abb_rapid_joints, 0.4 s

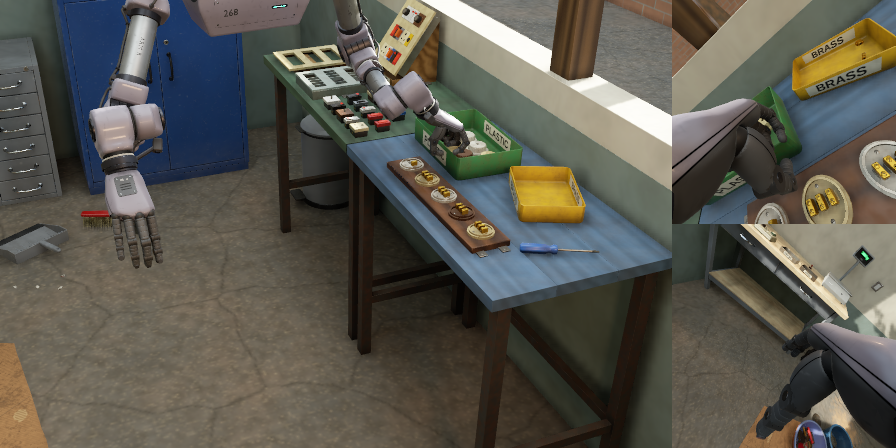R joints 25 25 93 25 -81 1, 592 -425 998, 0 0 -100, 100 0 0, 96, tips 15 -12 123, 26 105 124, 5 106 125, -16 106 122, -40 102 103. L joints -31 22 119 -18 -90 98, 237 459 842, 0 0 -100, -7 -100 0, 12, tips 16 -27 108, 23 -66 109, 5 -43 74, -11 -40 66, -27 -38 59. Torso joints 518. Base. Camera 1955 -669 1820, -78 36 -50, 42 91 0
T_ROB_R: MoveAbsJ [25.3,25.4,92.7,25.2,-80.8,1.2], vmax, fine, tool0;
T_ROB_R: g_MoveTo 96.0;
T_ROB_R: Set_thumb [15.0,-12.1,123.1];
T_ROB_R: Set_index [25.9,105.4,124.4];
T_ROB_R: Set_middle [5.0,106.3,125.3];
T_ROB_R: Set_ring [-16.1,106.2,121.7];
T_ROB_R: Set_little [-39.7,102.0,103.2];
T_ROB_L: MoveAbsJ [-31.3,22.2,118.6,-17.8,-90.2,98.0], vmax, fine, tool0;
T_ROB_L: g_MoveTo 12.5;
T_ROB_L: Set_thumb [15.5,-27.0,108.4];
T_ROB_L: Set_index [22.6,-65.5,109.4];
T_ROB_L: Set_middle [5.0,-43.5,73.9];
T_ROB_L: Set_ring [-11.3,-40.3,66.0];
T_ROB_L: Set_little [-27.1,-37.9,59.1];
Set_torso [518.4];
Set_base [0.0,0.0,0.0];

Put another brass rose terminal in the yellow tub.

T_ROB_R: MoveAbsJ [25.4,25.2,92.6,25.0,-80.7,1.1], vmax, fine, tool0;
T_ROB_L: MoveAbsJ [-40.4,9.6,121.3,-29.1,-87.2,101.8], vmax, fine, tool0;
T_ROB_L: g_MoveTo 12.1;
T_ROB_L: Set_thumb [15.4,-26.7,108.3];
T_ROB_L: Set_index [22.3,-66.1,109.9];
T_ROB_L: Set_middle [5.0,-43.5,74.0];
T_ROB_L: Set_ring [-11.5,-40.5,65.6];
T_ROB_L: Set_little [-27.5,-38.4,58.8];
Set_base [0.0,0.1,0.0];
